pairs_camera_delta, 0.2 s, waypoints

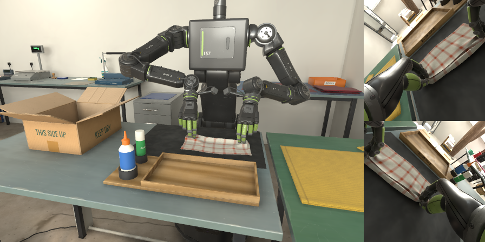R 44 55 965, 1 95 31, -13 31 -94, 1, tips 15 41 124, 24 56 126, 6 58 125, -10 42 58, -22 41 52. L 239 70 913, 1 95 30, 37 -29 89, 0, tips 16 -44 124, 23 -60 125, 6 -60 125, -10 -41 58, -22 -41 52. Base. Camera 373, -1 -95 -31

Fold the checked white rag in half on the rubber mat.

R: position x=+3 y=-5 z=+0 rotation rx=+0.0 ry=-2.0 rz=-0.5 grip=+48 thumb thumb_x=+0 thumb_y=-28 thumb_z=+0 index index_x=+0 index_y=+25 index_z=+0 middle middle_x=+0 middle_y=+22 middle_z=+1 ring ring_x=+0 ring_y=-2 ring_z=+8 little little_x=+1 little_y=-2 little_z=+7 | L: position x=-5 y=-5 z=+1 rotation rx=+0.1 ry=+2.4 rz=+0.8 grip=+47 thumb thumb_x=-1 thumb_y=+31 thumb_z=+0 index index_x=+0 index_y=-20 index_z=+0 middle middle_x=+0 middle_y=-20 middle_z=+0 ring ring_x=+0 ring_y=+1 ring_z=+7 little little_x=+0 little_y=+1 little_z=+4 | base forward=+0 left=+1 turn_left=+0.0
